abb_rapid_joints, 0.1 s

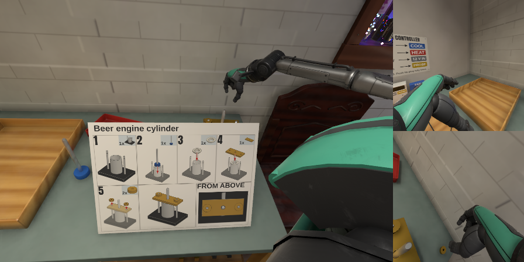R joints 73 97 -78 94 73 -35 17, 488 -596 194, 16 -14 -98, 96 -19 18, 26, tips 15 18 124, 16 75 125, 7 43 74, -10 40 66, -22 39 60. L joints -9 10 12 137 20 -50 36, 485 249 204, 61 -41 -67, -78 -48 -41, 96, tips 15 12 123, 21 -106 124, 4 -106 125, -13 -107 122, -28 -104 102. Torso joints 273. Base. Head -41 37. Camera 107 -57 555, 54 -53 -66, -65 -75 6
T_ROB_R: MoveAbsJ [73.3,97.3,-77.6,93.7,73.4,-34.6,17.0], vmax, fine, tool0;
T_ROB_R: g_MoveTo 25.6;
T_ROB_R: Set_thumb [15.4,18.4,124.5];
T_ROB_R: Set_index [15.5,74.9,125.4];
T_ROB_R: Set_middle [6.6,43.1,74.3];
T_ROB_R: Set_ring [-9.7,40.5,65.9];
T_ROB_R: Set_little [-21.7,39.0,59.6];
T_ROB_L: MoveAbsJ [-9.4,9.8,12.2,136.6,19.7,-50.0,35.7], vmax, fine, tool0;
T_ROB_L: g_MoveTo 96.0;
T_ROB_L: Set_thumb [15.0,12.0,123.1];
T_ROB_L: Set_index [21.1,-105.6,124.2];
T_ROB_L: Set_middle [4.0,-106.2,125.3];
T_ROB_L: Set_ring [-12.6,-106.9,121.5];
T_ROB_L: Set_little [-28.1,-104.4,102.2];
Set_torso [272.6];
Set_base [0.0,0.0,0.0];
Set_head [-41.1,36.9];

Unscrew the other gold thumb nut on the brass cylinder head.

T_ROB_R: MoveAbsJ [73.9,99.2,-74.8,102.5,72.5,-39.3,18.7], vmax, fine, tool0;
T_ROB_R: g_MoveTo 26.1;
T_ROB_R: Set_thumb [15.5,18.3,124.5];
T_ROB_R: Set_index [15.5,75.8,125.3];
T_ROB_R: Set_middle [6.6,43.2,73.9];
T_ROB_R: Set_little [-21.5,39.0,59.7];
T_ROB_L: MoveAbsJ [-9.2,9.8,12.1,136.5,19.6,-50.1,35.7], vmax, fine, tool0;
Set_base [-0.1,0.0,0.0];
